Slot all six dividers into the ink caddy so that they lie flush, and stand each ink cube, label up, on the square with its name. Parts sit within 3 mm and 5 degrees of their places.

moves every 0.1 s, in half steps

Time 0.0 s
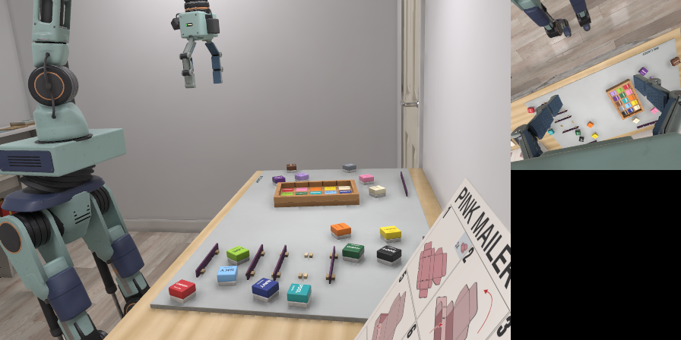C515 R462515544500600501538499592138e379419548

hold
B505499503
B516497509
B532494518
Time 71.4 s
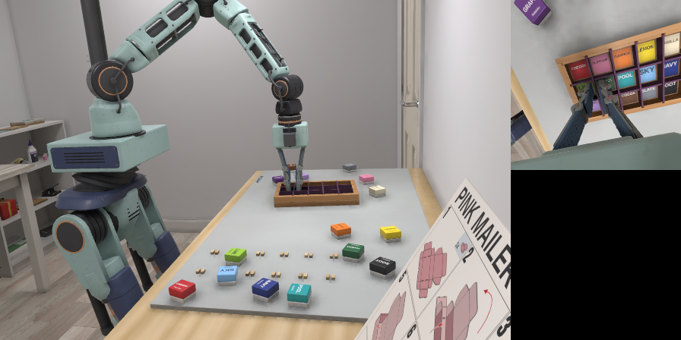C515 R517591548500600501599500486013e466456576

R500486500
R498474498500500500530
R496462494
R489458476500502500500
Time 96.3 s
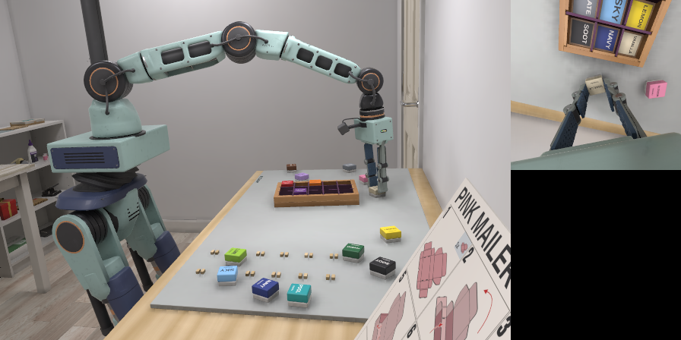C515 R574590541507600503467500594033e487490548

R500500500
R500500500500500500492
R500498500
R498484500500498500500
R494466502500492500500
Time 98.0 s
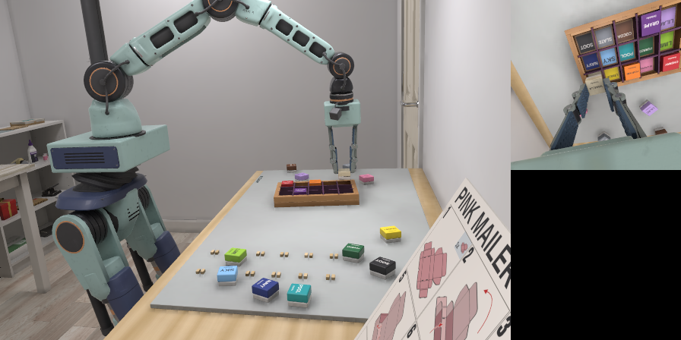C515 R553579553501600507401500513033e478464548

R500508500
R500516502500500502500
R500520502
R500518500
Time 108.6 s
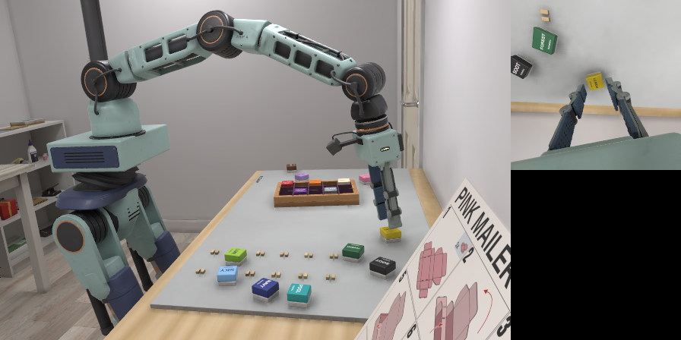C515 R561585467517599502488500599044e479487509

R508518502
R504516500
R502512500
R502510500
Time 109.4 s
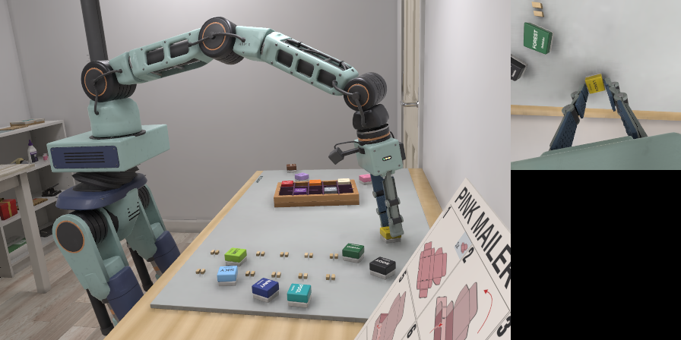C515 R562589467518598502488500599034e480490509

hold
hold
hold
R500498500500500500492
R500486502
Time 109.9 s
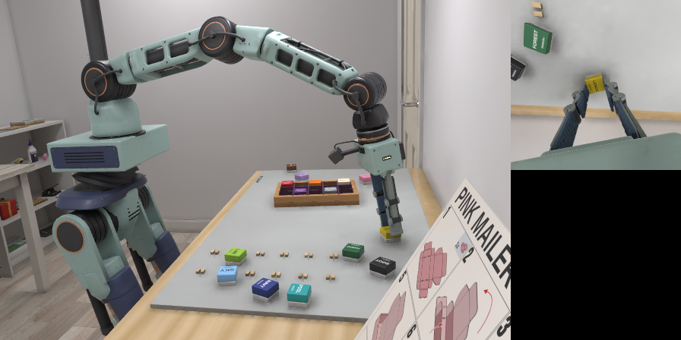C515 R561589467518598502488500599033e480490509

R498472506
R495458526500502500500
R490452552500504500500
R485456581500506502500
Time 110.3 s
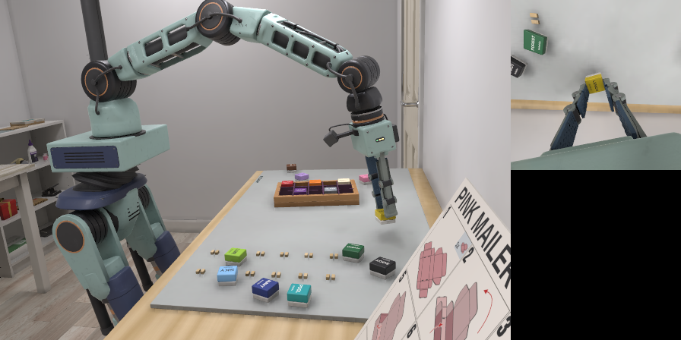C515 R560580475518598501490501600033e479479514

R480468603500508502500
R477482615500508502500e488430584
R475492621502510502500e488444584
R475500619502510502500
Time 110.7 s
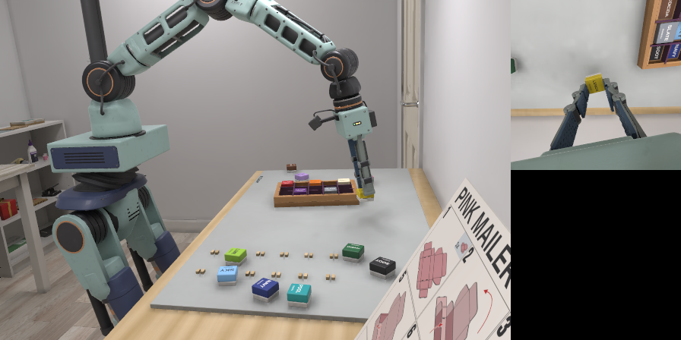C515 R555576497518598500497501600033e476463531

R477502619500510500500
R477500621500510500500
R475498619500510502500
R475500619502508502500
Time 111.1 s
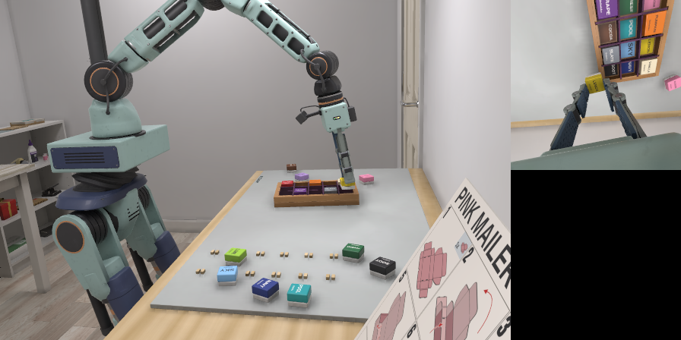C515 R549577526518598498505501600033e472455548

R477502619502508500500
R479502613500510500500
R477506605500508502500
R483510581500506502500
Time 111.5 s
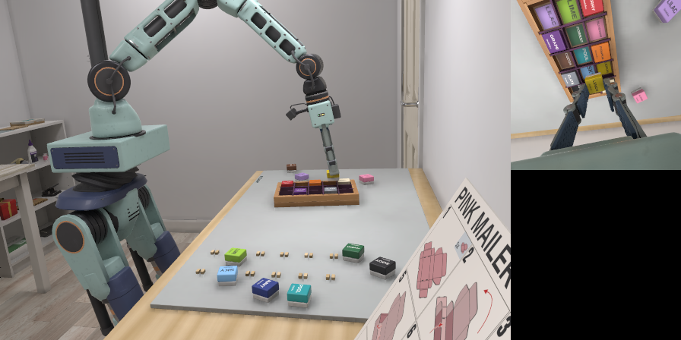C515 R544578550517598497511501599033e467452564

R490510552502504500500
R495508526502502500500e497504520
R500502508
hold
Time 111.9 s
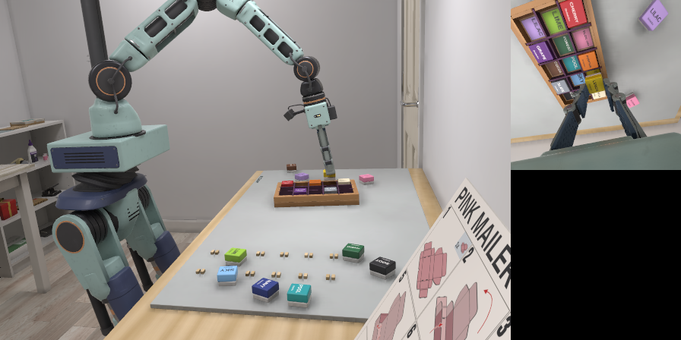C515 R543579555517598497513500599033e466452569

hold
hold
hold
R498508498
R498514498502500500500
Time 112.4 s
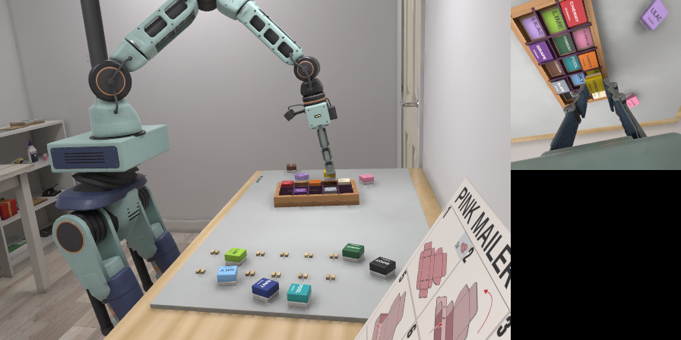C515 R543579555517598497513500599033e467453569

R500520498
R500520500
R500520500
R500518500
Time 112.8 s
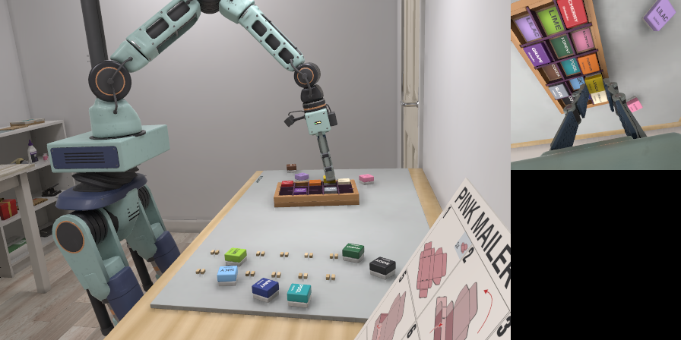C515 R543584555517599498513499599033e469455568

R500516500
R500512500
R500506500
hold
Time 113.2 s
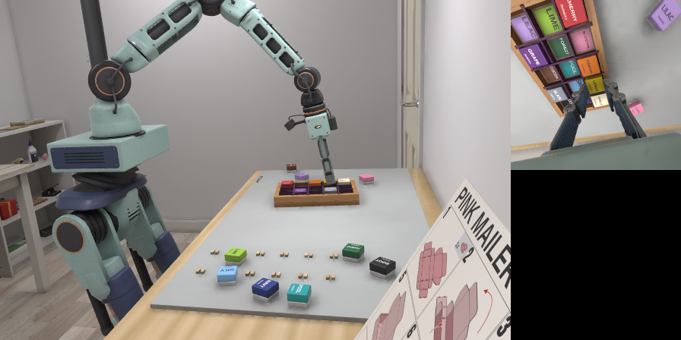C515 R543586555517598498513499599033e470456567

hold
R500504500500500500510
R500504500500500500508
hold
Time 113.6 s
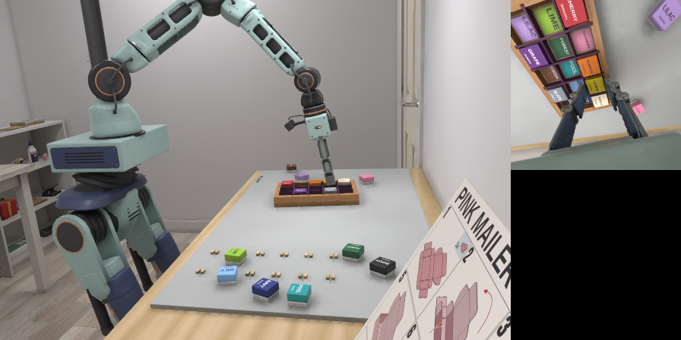C515 R543586555517598498513500599041e470456567

hold
R500496502500500500503
R500488502
R510478504500498500500
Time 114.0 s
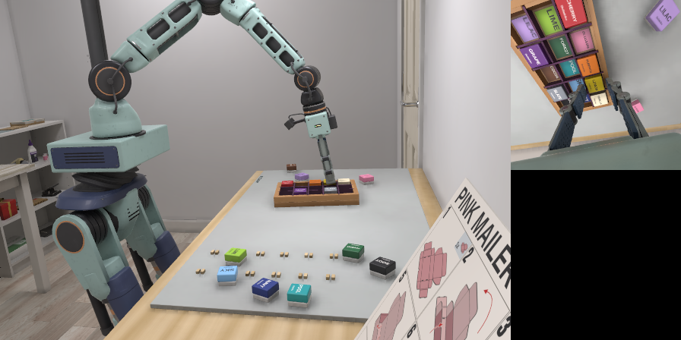C515 R543585555517598498513499599044e469456568

R524472511500492502500
R549476526498484504500
R576482543498476504500
R594494552500472504500
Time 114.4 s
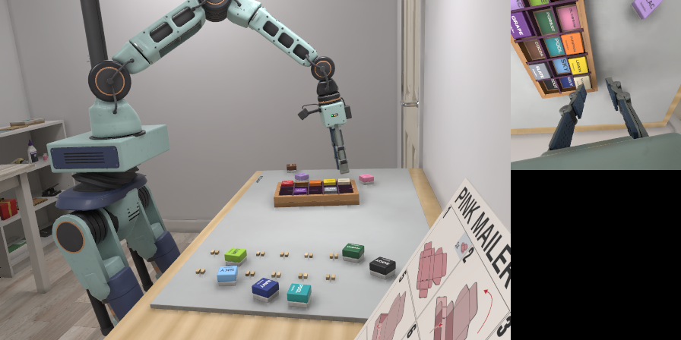C515 R556580562515599500499500600044e472460569

R598504552500470504500
R588516550500472504500
R566524537500478500500
R541524522502486498500
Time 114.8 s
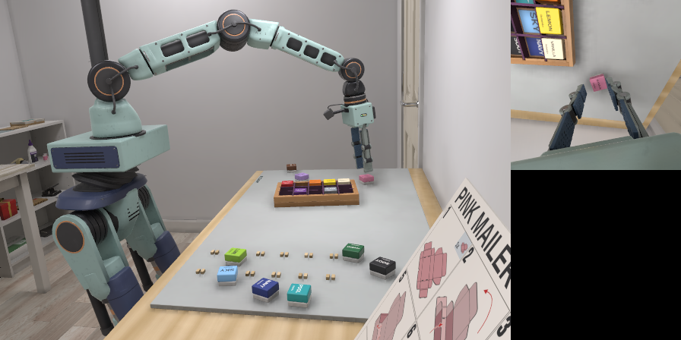C515 R573584571511599502480501598044e482481567

R520512509
hold
hold
R500500500
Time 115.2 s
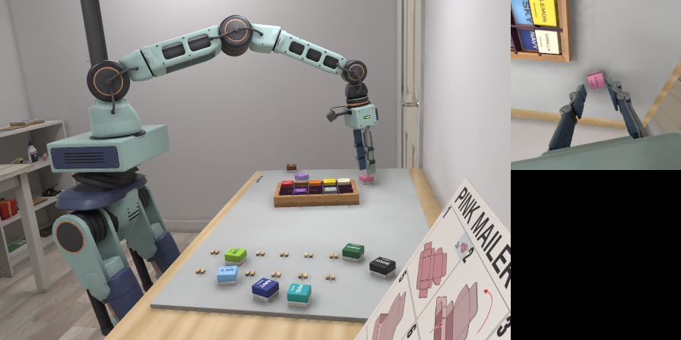C515 R574585572512599503479500598044e484485566

R500504502
R500514504
R500522504
R502520502
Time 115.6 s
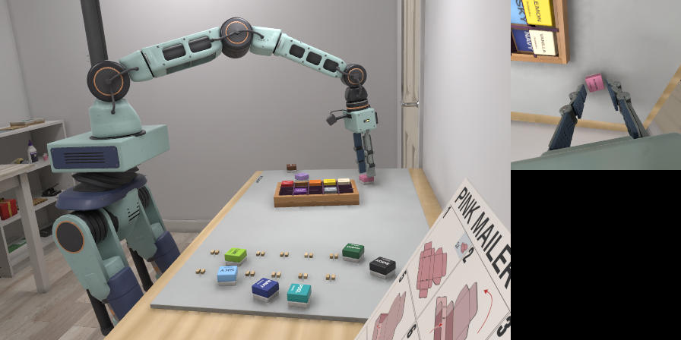C515 R574587573512599503479500598044e484486566

R502514500
R500510500
R500506500500498500482
hold
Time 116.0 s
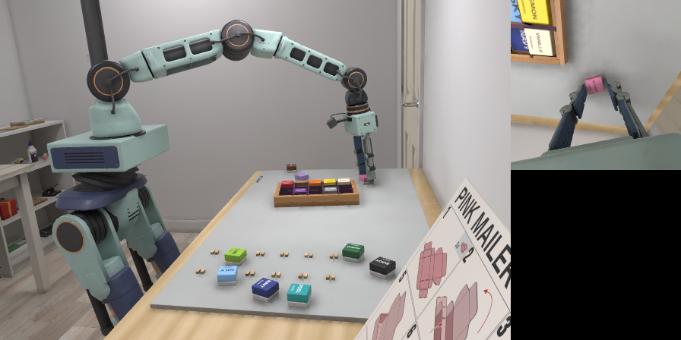C515 R574590573512599503478500598043e484488566

hold
hold
hold
R500500500500502500492
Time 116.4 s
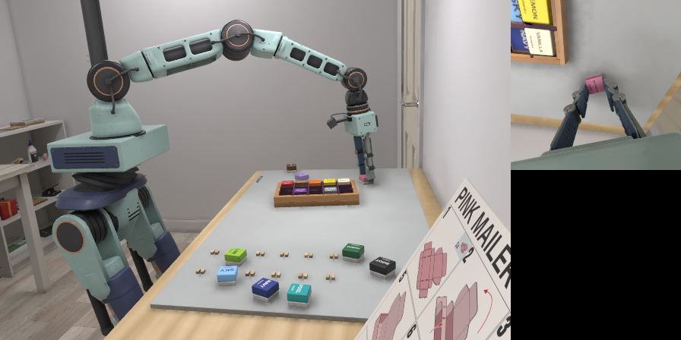C515 R574590573512599503478500598033e484488566

R498496500
R498482500
R488464495500502500500
R464450488500506500500
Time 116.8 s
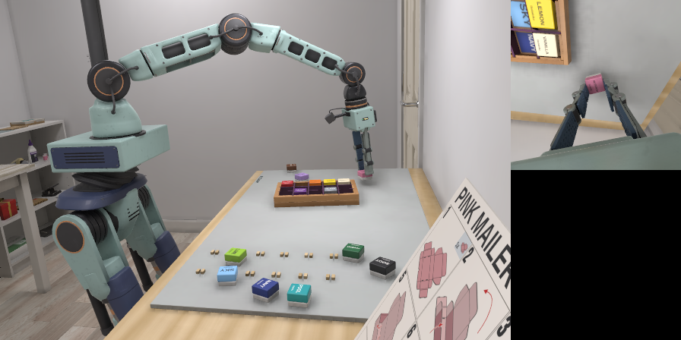C515 R572584572512599503480500598033e483484567

R435450481500512500500
R405458474500518502500e445390520
R387474467500522502500
R377490465500524502500
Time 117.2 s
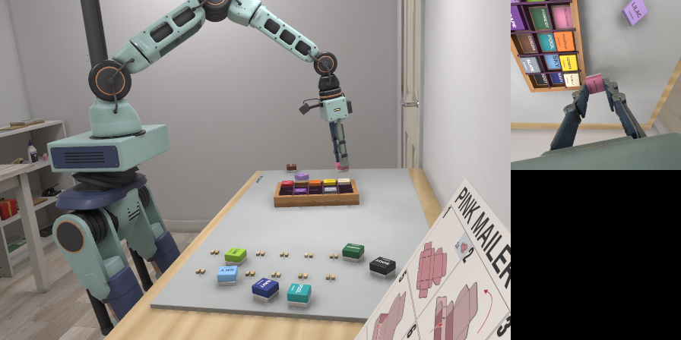C515 R554577567514599502492499600033e472460570

R377500465500524504500
R383504467498522504500
R395508469498520504500
R423510477500516502500
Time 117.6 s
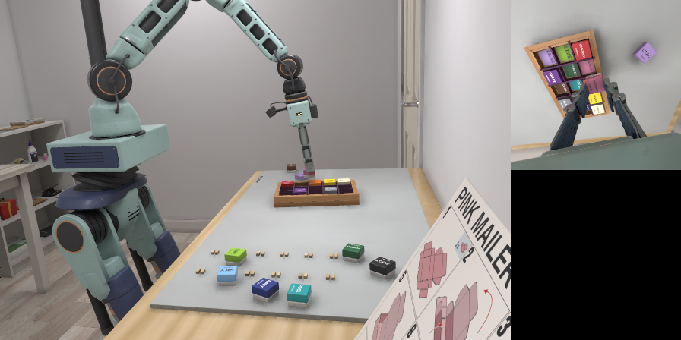C515 R527578559513599499510500599033e460445569

R451512484500510502500
R478508493
hold
R500502500
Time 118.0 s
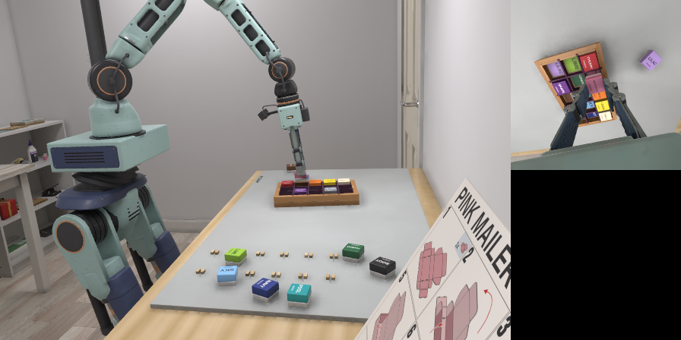C515 R523579558512599498513500599033e458443569

hold
R500502500
R502508498
R502516498502502502500
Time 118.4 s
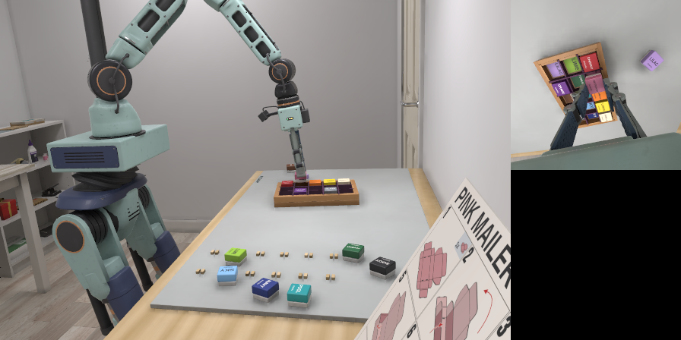C515 R523580557512599498513500599033e458444568

R502520498
R500520498
R500520500
R500518502
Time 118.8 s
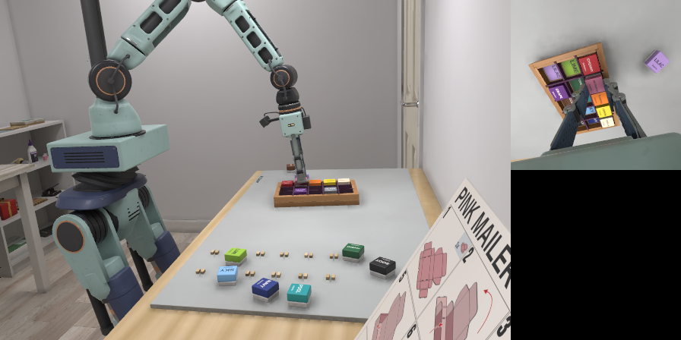C515 R523585557511599499514499599033e461446568

R500516500
R498512500
hold
hold
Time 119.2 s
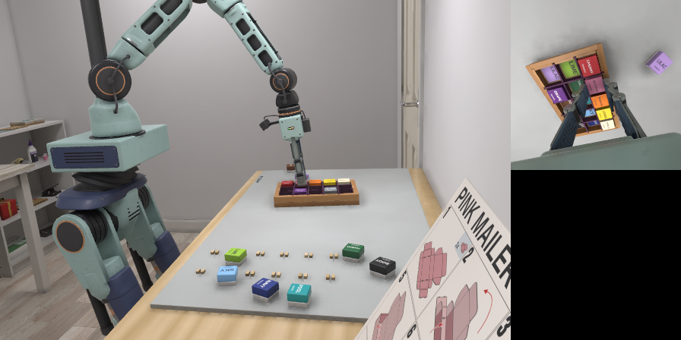C515 R523586557512599499514499599033e463447568

R500504500500498502510
R500504500500498502508
R500504500500500500500
hold
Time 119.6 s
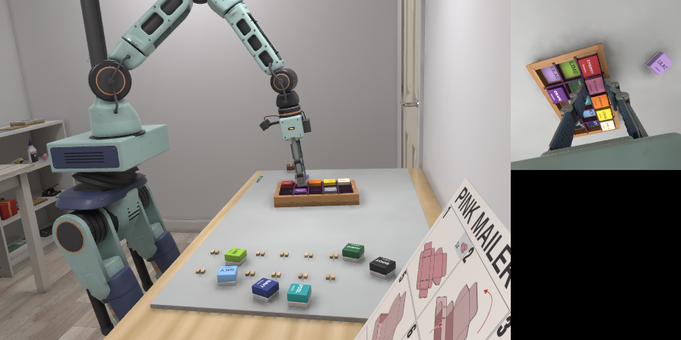C515 R523587557512599499513500599041e463448568

R500498500500500500503
R500490500
R500480506500496500500
R499474520500488500500
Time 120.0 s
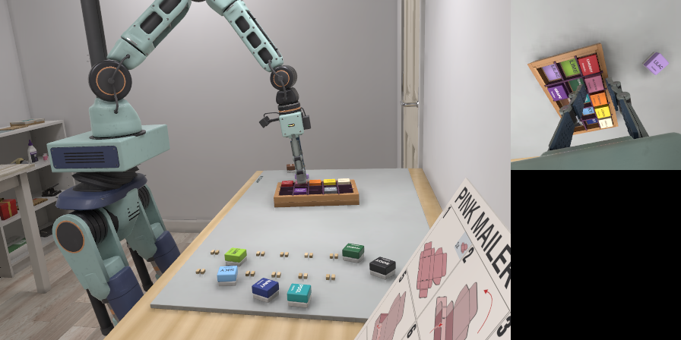C515 R523584558511599499512500599044e461446568

R498476540498474502500e483490517
R499480564498454504500e485496521
R498486590500438504500
R497494606500426504500
